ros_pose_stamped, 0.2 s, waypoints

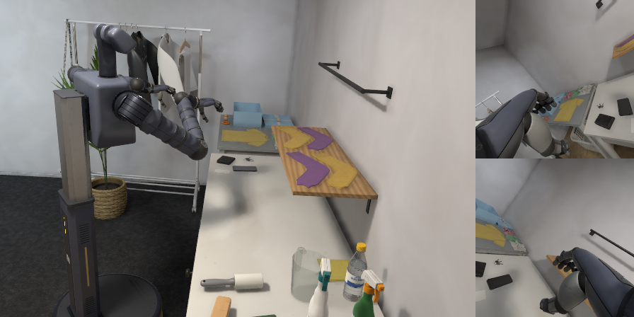R 599 4 519, 56 3 -83, 83 2 56, 70, tips 15 4 125, 21 89 126, 4 89 126, -13 90 122, -28 91 109. L 544 354 522, 56 2 -83, -83 -2 -56, 69, tips 15 -5 124, 21 -89 125, 4 -89 125, -13 -89 121, -27 -90 109. Base. Camera -559 -1664 1042, 59 73 -35, 79 -61 6
right_pose: {position: {x: 0.5994, y: 0.0043, z: 0.5189}, orientation: {x: 0.665, y: 0.686, z: 0.214, w: 0.202}}
right_gripper: {position: 0.0699}
right_thumb: {thumb_x: 0.0147, thumb_y: 0.0043, thumb_z: 0.1246}
right_index: {index_x: 0.0209, index_y: 0.0893, index_z: 0.1258}
right_middle: {middle_x: 0.0040, middle_y: 0.0890, middle_z: 0.1255}
right_ring: {ring_x: -0.0129, ring_y: 0.0895, ring_z: 0.1218}
right_little: {little_x: -0.0281, little_y: 0.0913, little_z: 0.1085}
left_pose: {position: {x: 0.5440, y: 0.3545, z: 0.5220}, orientation: {x: -0.685, y: 0.667, z: -0.203, w: 0.212}}
left_gripper: {position: 0.0686}
left_thumb: {thumb_x: 0.0145, thumb_y: -0.0051, thumb_z: 0.1241}
left_index: {index_x: 0.0214, index_y: -0.0888, index_z: 0.1254}
left_middle: {middle_x: 0.0036, middle_y: -0.0887, middle_z: 0.1250}
left_ring: {ring_x: -0.0125, ring_y: -0.0894, ring_z: 0.1215}
left_little: {little_x: -0.0272, little_y: -0.0895, little_z: 0.1091}
base: {forward: 0.0000, left: 0.0000, turn_left: 0.000}

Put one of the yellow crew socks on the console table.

right_pose: {position: {x: 0.5959, y: 0.0095, z: 0.5209}, orientation: {x: 0.662, y: 0.687, z: 0.215, w: 0.207}}
right_gripper: {position: 0.0701}
right_thumb: {thumb_x: 0.0149, thumb_y: 0.0038, thumb_z: 0.1245}
right_index: {index_x: 0.0209, index_y: 0.0895, index_z: 0.1258}
right_middle: {middle_x: 0.0041, middle_y: 0.0884, middle_z: 0.1255}
right_ring: {ring_x: -0.0129, ring_y: 0.0897, ring_z: 0.1218}
right_little: {little_x: -0.0280, little_y: 0.0913, little_z: 0.1087}
left_pose: {position: {x: 0.5389, y: 0.3610, z: 0.5220}, orientation: {x: -0.686, y: 0.665, z: -0.205, w: 0.211}}
left_gripper: {position: 0.0682}
left_thumb: {thumb_x: 0.0146, thumb_y: -0.0049, thumb_z: 0.1241}
left_index: {index_x: 0.0214, index_y: -0.0882, index_z: 0.1254}
left_middle: {middle_x: 0.0036, middle_y: -0.0881, middle_z: 0.1251}
left_ring: {ring_x: -0.0125, ring_y: -0.0888, ring_z: 0.1214}
left_little: {little_x: -0.0273, little_y: -0.0901, little_z: 0.1093}
base: {forward: 0.0588, left: -0.0001, turn_left: -0.004}
